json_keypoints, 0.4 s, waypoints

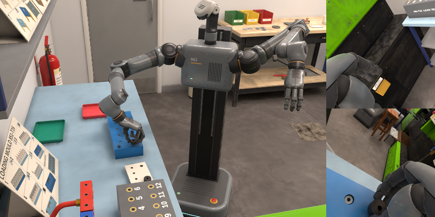R 560 -253 86, 1 0 -100, -35 93 0, 24, tips 17 26 124, 25 66 125, 6 66 124, -14 43 56. L 424 404 330, -1 0 -100, -100 -7 1, 96, tips 17 13 122, 29 -106 123, 6 -107 125, -18 -107 121. Base. Camera 1756 254 928, -85 -26 -46, -29 96 1
{"right": {"points": [558.5, -253.8, 206.0, 567.6, -273.9, 86.0, 551.9, -232.7, 86.0], "thumb": [17.0, 25.6, 123.6], "index": [25.3, 66.4, 124.8], "middle": [5.6, 66.1, 124.4], "ring": [-13.6, 43.3, 56.0]}, "left": {"points": [424.7, 404.2, 450.5, 366.1, 400.0, 330.8, 481.8, 408.4, 330.1], "thumb": [16.9, 12.7, 122.0], "index": [29.1, -106.0, 123.5], "middle": [5.6, -106.9, 124.6], "ring": [-18.0, -107.0, 121.0]}, "base": [0.0, 0.0, 0.000]}

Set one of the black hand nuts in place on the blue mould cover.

{"right": {"points": [558.7, -254.0, 202.9, 565.2, -267.3, 82.9, 554.9, -240.0, 82.9], "thumb": [17.6, 35.4, 121.7], "index": [24.4, 61.3, 123.6], "middle": [5.6, 61.9, 122.5], "ring": [-13.4, 43.4, 56.0]}, "left": {"points": [424.7, 404.3, 450.4, 366.1, 400.1, 330.8, 481.8, 408.5, 330.0]}}
